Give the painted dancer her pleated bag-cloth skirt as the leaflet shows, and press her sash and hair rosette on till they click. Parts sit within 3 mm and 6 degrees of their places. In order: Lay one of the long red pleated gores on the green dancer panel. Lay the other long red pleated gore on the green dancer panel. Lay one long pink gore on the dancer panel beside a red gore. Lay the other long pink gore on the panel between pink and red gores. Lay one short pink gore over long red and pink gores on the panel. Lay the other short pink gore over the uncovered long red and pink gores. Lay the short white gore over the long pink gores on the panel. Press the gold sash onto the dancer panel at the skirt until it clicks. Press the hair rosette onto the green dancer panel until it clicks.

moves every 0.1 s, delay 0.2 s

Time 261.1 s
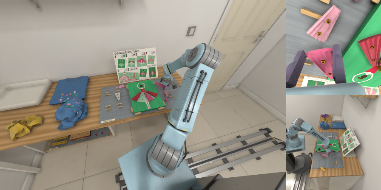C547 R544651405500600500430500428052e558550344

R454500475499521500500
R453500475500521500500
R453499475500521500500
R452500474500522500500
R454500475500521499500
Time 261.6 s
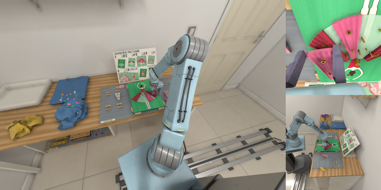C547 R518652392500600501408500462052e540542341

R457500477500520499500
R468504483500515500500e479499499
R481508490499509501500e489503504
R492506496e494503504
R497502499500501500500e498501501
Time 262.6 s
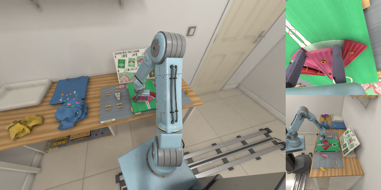C547 R493654378500600500400500501052e521538338

R499513500501500500500
R500509500
R500507500
R500507500
hold
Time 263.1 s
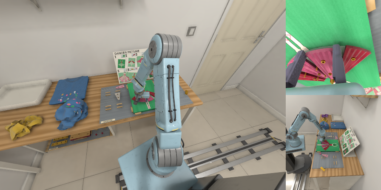C547 R493659378500600502400500501052e519541341

R500501500
hold
hold
R500500500500500500504
hold
hold
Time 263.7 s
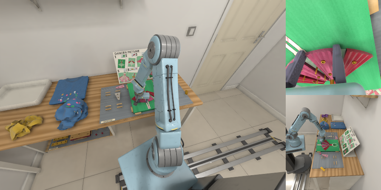C547 R493661378500600502400500501052e518542342

hold
R500495500
R499485500
R501477501500502500500
R505477503500507500500
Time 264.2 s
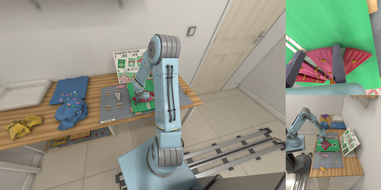C547 R493658378500600502400500502056e519540340

R513484507499517499497
R522492512499529499500
R528498516499537499500
R530500517498540499500
R529501516498539499500e507505507
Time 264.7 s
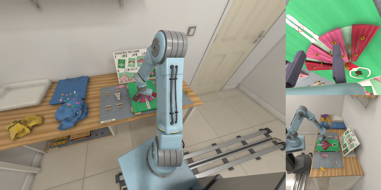C547 R500650382501600501406501534053e521537336

R529501516499539498500e507505507
R529500516499539498500e504505507
R528500516499539498500
R530500515499539497500
R529501515499538497500
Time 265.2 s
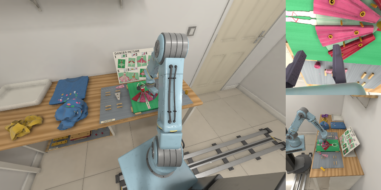C547 R518650392502600496462505593053e524540340

R529500516499539497500
R529500516499538496500
R529500516500538496500
R529501516500539496500e502511513
R529501515500539495500e503512514
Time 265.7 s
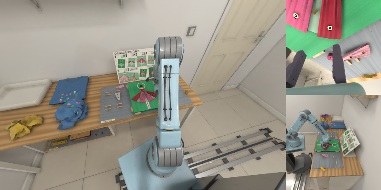C547 R534650401503600492535506593053e524545346

R530500515499538495500
R529500516500539495500
R529501516500538494500
R529501516500538494500
R529503516500538494500
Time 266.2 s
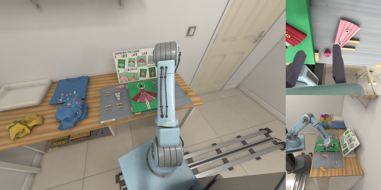C547 R550651409505599488590501544053e524553354

R523509512500531495500
R512517506501517497500
R505516502501506498500
R502508501
R500502500500500500500
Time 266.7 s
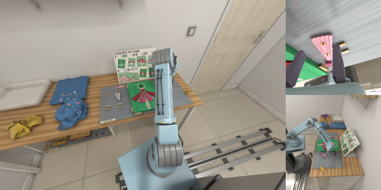C547 R559655414505599486600495500053e524561361

hold
hold
hold
R500508498499500501500
R501516496499501502500
R501518496499501502500
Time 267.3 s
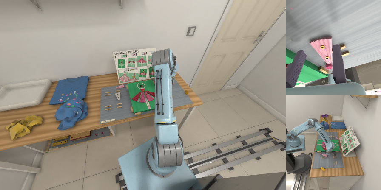C547 R560657415505599486600495500053e524562362

R501514497
R499508499e504502501
R498502500
hold
hold
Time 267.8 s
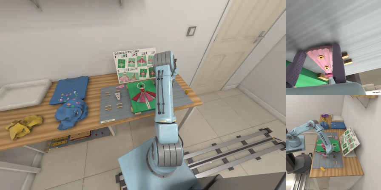C547 R560664413503599484600497499053e526566364

R499500500500500500492
hold
hold
hold
R500499500
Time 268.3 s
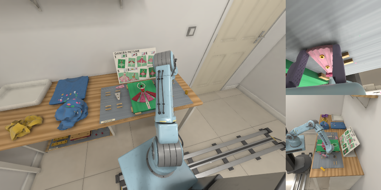C547 R559664413503599484600497499047e526565364

R500492500501500500497
R500484500502500501500
R500478500506500502500
R501477501510500502500
R500480500510500502500
R500486500507500501500
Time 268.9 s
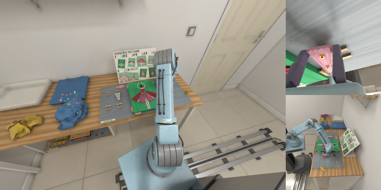C547 R559658413502599489600498499047e527561361

R500493500
R500498500501500500500
hold
hold
R492500498500491500500
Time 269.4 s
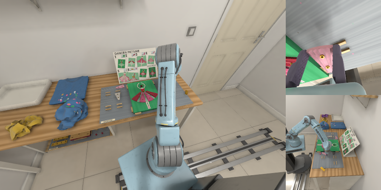C547 R559651413500600500600500499047e527554355

R483500495500480500500
R474500491500471501500
R469500490500465501500
R466500489500462500500
R466500490500462500500e498489489
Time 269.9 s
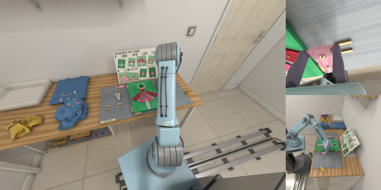C547 R553652411500600500597500525047e526551353

R466500490500462501500
R467499489499462501500
R466499489499462500500
R467500489500462500500
R467500489500462501500
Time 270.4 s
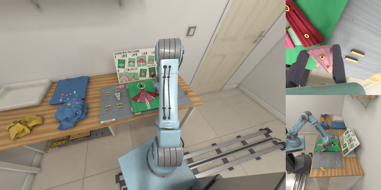C547 R533651405500600500549500587047e524545346

R467500489500463501500
R466500490500462500500
R466500489500462500500
R467500489499463500500e498498497
R467500489499463500500
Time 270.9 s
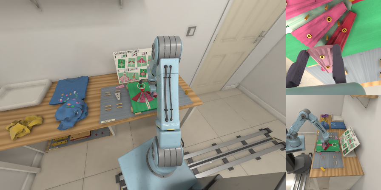C547 R516652399500600500486500599047e521542343

R467500490500462501500
R467500490500462501500
R467500489500463500500
R468501489500465500500
R477504492500474500500
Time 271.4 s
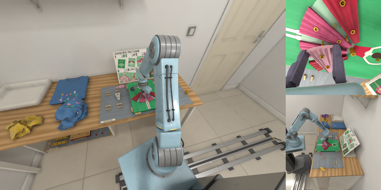C547 R498651393500600500424500565047e519542342

R487507496500484500500
R493505498500492501500
hold
hold
hold
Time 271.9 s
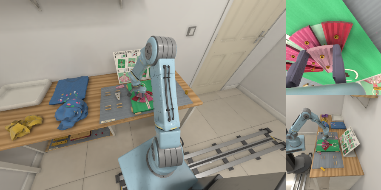C547 R487654390500600500404500527047e516543343

R500505500
R500510500501500499500
R500511500
R500508500
R501505500
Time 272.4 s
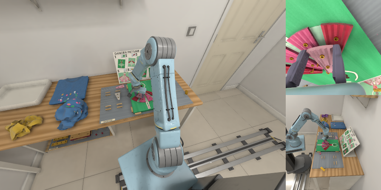C547 R487656390500600501404500527047e515544344

hold
R500500500
hold
R500500500500500500504
hold
hold
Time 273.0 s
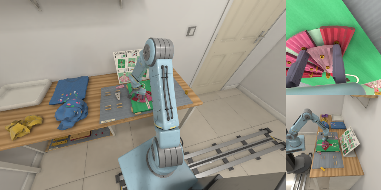C547 R487658390501600501404500527047e515545346

hold
R500498500
R499489500
R498480501500501500500
R495482506500504500500
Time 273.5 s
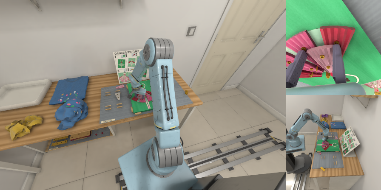C547 R487658390501600501404500527051e515545345

R490488514500507500503e499502502
R483495523500511500500
R477499531500515500500
R474501534500517500500
R474501535500518500500
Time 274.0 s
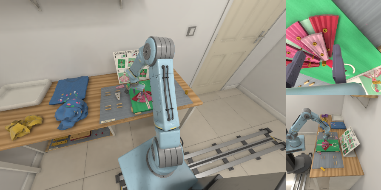C547 R482650396500600501407500537054e513544345

R474501535500518500500
R474501534500518500500
R474501534500518500500
R474501535500517500500
R474501535501517500500
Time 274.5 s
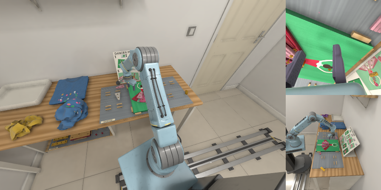C547 R468650414501600500425500566054e502557354

R475501534501517501500
R477503531500516501500
R481506528500514500500
R484510521501510500500
R491517511501505500500
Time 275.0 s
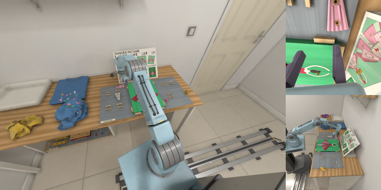C547 R454651432500600499450501587054e489577363

R498517504
R500510501
hold
R500499500
hold
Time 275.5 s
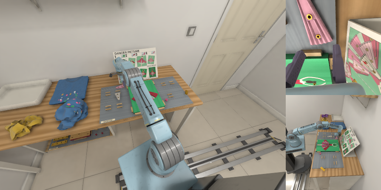C547 R450658438500600500458500591054e485590367

R500503500
R500510500
R500516501501499500500
R500516501
R500511499
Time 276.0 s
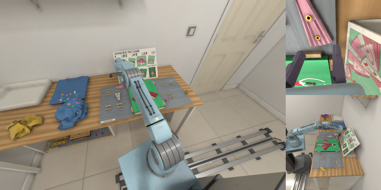C547 R450659438500600500458500591054e485591367

R500505498
R501501498
hold
hold
R500500500500500500491
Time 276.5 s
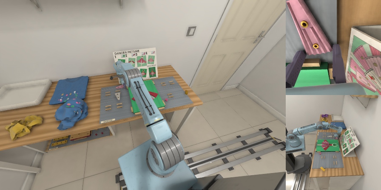C547 R450664438500600501458499591054e485591368

hold
hold
hold
R500498500
R500488501500500500497
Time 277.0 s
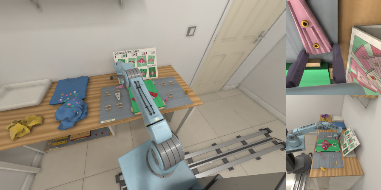C547 R450664438500600501458499591047e485591367

R500476501e503491499
R500471500499500500500e504490498
R500472500e502492498
R499482500
hold
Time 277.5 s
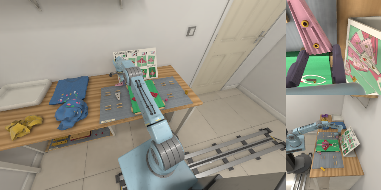C547 R450654438500600500458500591047e486588367

hold
hold
R512500494500505500500
R525500486500512500500
R536498480500517500500
R540499478500519500500
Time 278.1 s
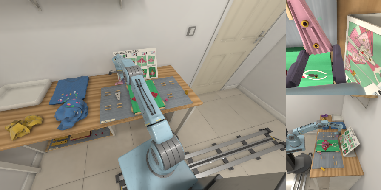C547 R452652437500600500460500592047e487584366

R544499476500521500500
R547499474500522500500
R549500473499523500500
R549500474499523500500
R549500473500524500500e521475484
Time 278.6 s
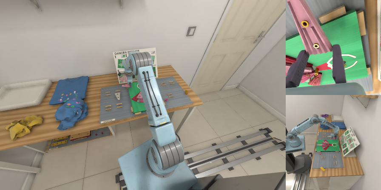C547 R474651425500600501496499600047e499562357

R549499473500524499500e521477484
R548499473499523499500
R548500474499523500500
R549499474500523500500
R547499474500522500500
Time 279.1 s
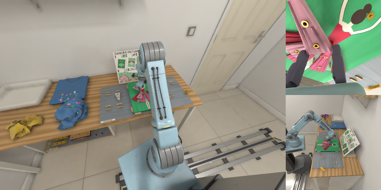C547 R504651409500600500544500590047e512547347

R537503479500518500500
R524508487500512500500
R511507494499505499500
hold
R500500500500500500500
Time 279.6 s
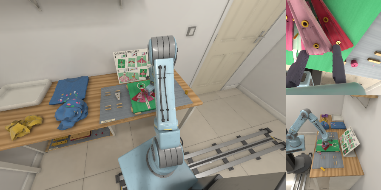C547 R523653398500600500571500571047e518543344

hold
hold
R500504500
R500509500
R500511500
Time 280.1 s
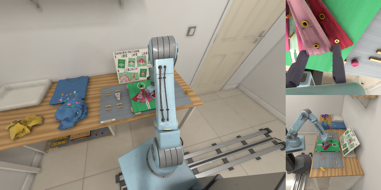C547 R523654398500600500571500571047e518543344

R500510500
R500506500
hold
hold
R500500500500500500504
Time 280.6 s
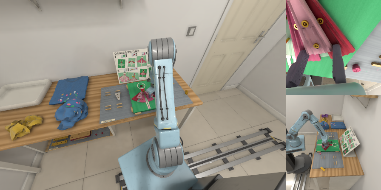C547 R524658398500600500571500571047e518545346

hold
hold
hold
R500497500
R501488501
R499480501
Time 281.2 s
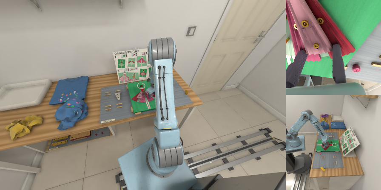C547 R524658398500600500571500571051e518545346

R490482502501502500500
R478489503501504500503
R462495505501506500500e481500496
R452499506502508500500e474503498
R447500507502509500500e469505498
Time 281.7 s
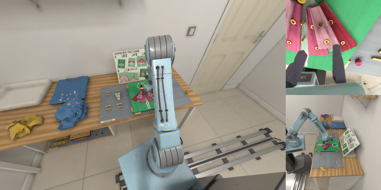C547 R517650399500600501574499568053e515542342

R446500507502510500500e467506498
R448500507503509500500
R448501507503509500500
R447500507502509501500
R448500506502509501500
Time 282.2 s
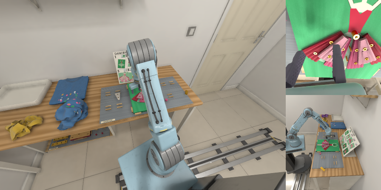C547 R488650403500600506584497554054e498545341

R447500507503509501500
R447501507503509500500e460518492
R450502507502509500500e454523489
R454504505502508501500e456525488
R472511503502504501500e469521493
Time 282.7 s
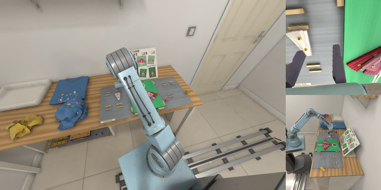C547 R456651407500600510593496536054e473555337

R488515502501502500500e481516497
R497510501e492508500
R500503500e498502500
Re501499500
hold
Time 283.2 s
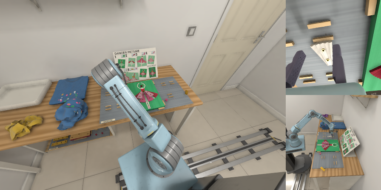C547 R448655408500599511595496532054e464563335

R500503500500500501500
R500510500500501504500
R500516501500501506500
R500517502500500505500
R499513501
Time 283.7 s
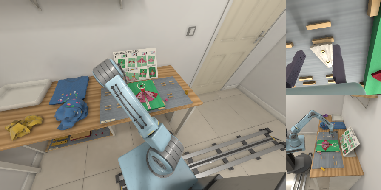C547 R448658408497599511595500531054e465563336

R498507500
R498502499
hold
hold
R500500500500500500491
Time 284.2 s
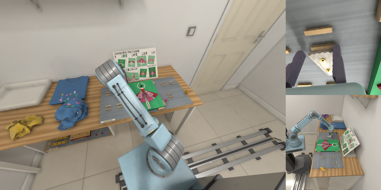C547 R447663408493599511595503531054e465565339

hold
hold
hold
R500496500499500500500
R500485500497501498497
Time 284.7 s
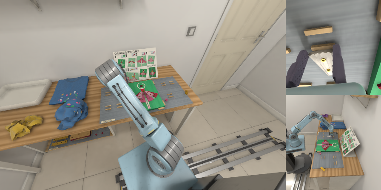C547 R447663408493599511595503531047e465565339

R500476501495501497500
R499474500493500496500
R500479500493500496500
R500489500496500497500
hold
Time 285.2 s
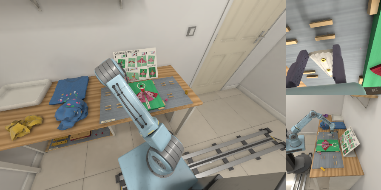C547 R447653408498600503595501531047e466563338

hold
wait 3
R499501500
hold
hold
hold
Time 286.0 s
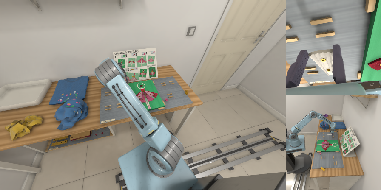C547 R447652408500600500595500531047e465564338

R506500497500489500500
R513500494499478500500
R520499492499469500500
R523500490500462501500
R525500489500459501500
R524499489499460500500
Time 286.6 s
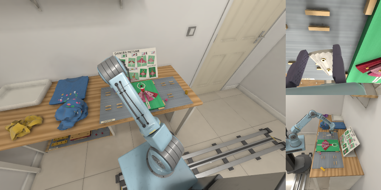C547 R454652405500600500578500563047e473557338

R523500489499460500500
R524500489499459500500
R525499489499459500500
R525499489499459500500
R525500489499459500500
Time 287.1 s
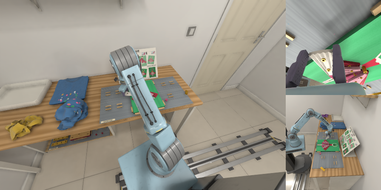C547 R466652400500600500519500598047e484550339

R524500490499459500500e530489503
R524499490499459501500e531490502
R525500489500459501500e528491500
R525500489500459500500
R524499489499459500500
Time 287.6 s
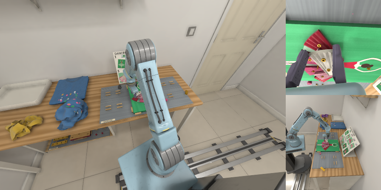C547 R479652394500600500444501583047e499544340

R524500489499459500500
R524500489499460500500
R524499489499460500500
R524500490500462501500
R518505492500471501500
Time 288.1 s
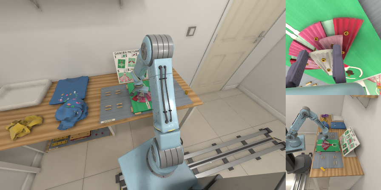C547 R494652387501600499401501512047e516539339

R511508495500481500500
R505506498500491500500
R502502499500498500500
R500500500
hold
